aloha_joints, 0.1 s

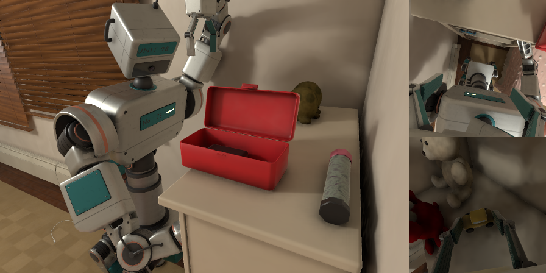R joints 52 13 -42 95 -149 75 -38, 665 52 47, 36 71 -60, 89 -45 1, 70. L joints 167 16 -91 79 -90 149 -165, 336 71 572, 0 0 -100, 0 -100 0, 144. Torso joints 187. Camera 776 -701 635, -47 80 -38, 87 49 -5
[2.907, 0.274, -1.590, 1.380, -1.571, 2.609, -2.874, 1.00, 0.900, 0.232, -0.727, 1.653, -2.604, 1.303, -0.664, 0.49, 0.187]

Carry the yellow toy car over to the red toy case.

[2.908, 0.273, -1.590, 1.380, -1.571, 2.609, -2.874, 1.00, 0.728, 0.358, -0.664, 1.921, -2.620, 1.248, -0.600, 0.42, 0.187]
